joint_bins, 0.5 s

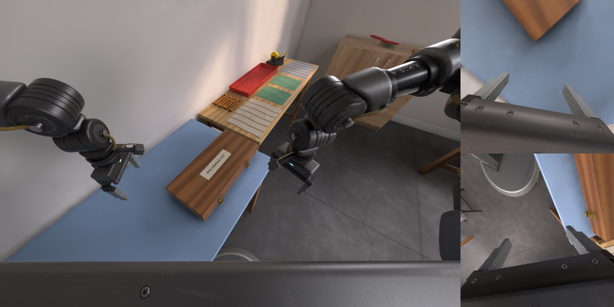R joints 111 27 -111 136 -69 5 66, 381 -186 192, 0 0 -100, 75 66 0, 110. L joints 117 53 -120 138 -73 5 84, 375 331 191, 0 0 -100, -100 -4 0, 110. Torso joints 738. Base. Head 0 52. Camera 126 0 647, 62 0 -78, 0 -100 0

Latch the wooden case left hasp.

done
